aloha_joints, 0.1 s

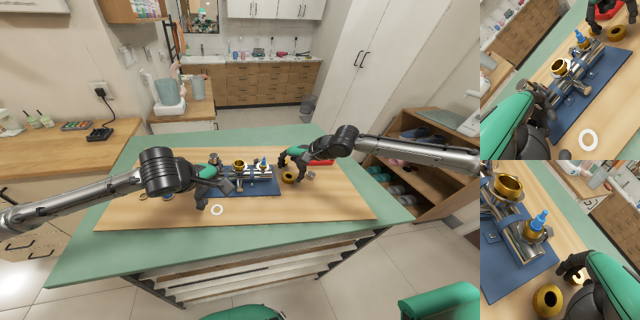R joints 100 79 -108 117 68 -43 28, 485 -280 920, 0 0 -100, 94 33 1, 67, tips 14 6 124, 24 88 126, 6 88 125, -10 40 66, -21 39 60. L joints 70 40 -74 128 43 -80 58, 409 6 954, 0 -1 -100, -90 44 0, 27, tips 15 -17 109, 16 -76 109, 6 -43 74, -10 -40 66, -21 -39 59. Torso joints 271. Base. Head -11 36. Camera 127 -17 1333, 73 -16 -67, -19 -98 2
[1.221, 0.697, -1.290, 2.236, 0.752, -1.399, 1.012, 0.28, 0.015, -0.017, 0.109, 0.016, -0.076, 0.109, 0.006, -0.043, 0.074, -0.010, -0.040, 0.066, -0.021, -0.039, 0.059, 1.746, 1.381, -1.888, 2.039, 1.180, -0.748, 0.487, 0.70, 0.014, 0.006, 0.124, 0.024, 0.088, 0.126, 0.006, 0.088, 0.125, -0.010, 0.040, 0.066, -0.021, 0.039, 0.060, 0.271, 0.000, 0.000, 0.000, -0.197, 0.635]

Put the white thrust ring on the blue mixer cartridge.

[1.207, 0.660, -1.312, 2.231, 0.713, -1.411, 1.040, 0.30, 0.015, -0.016, 0.107, 0.016, -0.078, 0.108, 0.006, -0.043, 0.074, -0.010, -0.040, 0.066, -0.021, -0.039, 0.060, 1.746, 1.381, -1.888, 2.040, 1.180, -0.749, 0.487, 0.70, 0.015, 0.006, 0.124, 0.024, 0.088, 0.126, 0.006, 0.088, 0.125, -0.010, 0.040, 0.065, -0.021, 0.039, 0.059, 0.271, 0.000, 0.000, 0.000, -0.196, 0.635]
